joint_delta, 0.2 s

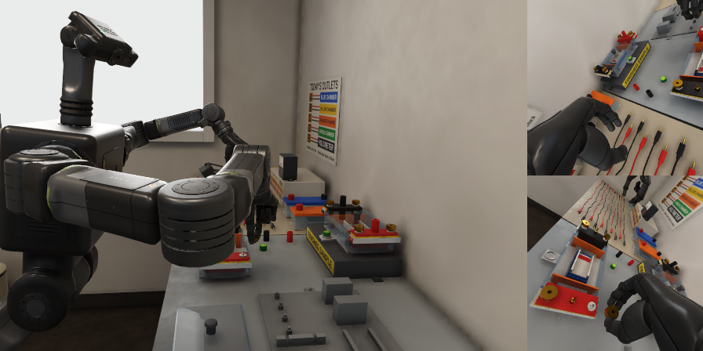R joints 94 39 -83 114 90 -59 1, 423 -26 123, 0 0 -100, 28 96 0, 17, tips 15 30 124, 23 61 125, 6 62 125, -10 43 56, -22 42 51. L joints 83 93 -60 107 106 -70 -16, 416 432 191, 0 0 -100, -86 51 0, 30, tips 15 -24 124, 24 -70 126, 7 -70 125, -10 -40 66, -21 -39 60. Torso joints 220. Base. Camera 326 -903 442, 13 97 -19, 99 -13 3

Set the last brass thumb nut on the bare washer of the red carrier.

R486486490530471510529485t500510497i499496499m500493497r500500500l500500500 L500500500501500500501499t500500500i500500500m500500500r500500499l500500500 B500500500
